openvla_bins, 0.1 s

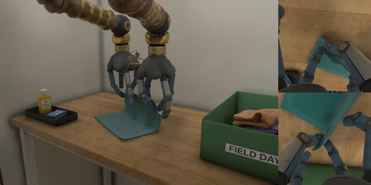R 59 49 811, 0 96 27, 95 -9 31, 1, tips 0 -10 179, 68 0 179, -1 11 179, -70 0 179. L -57 4 1002, 6 94 33, 97 -13 21, 3, tips 0 10 180, 116 0 177, 1 -13 180, -129 0 171. Base. Camera 339, 0 -97 -25

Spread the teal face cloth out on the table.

122 128 125 130 128 125 0 128 128 128 128 128 128 128 128 128 128 128 128 121 128 125 128 129 127 0 128 128 128 128 128 128 128 128 128 128 128 128 128 128 128
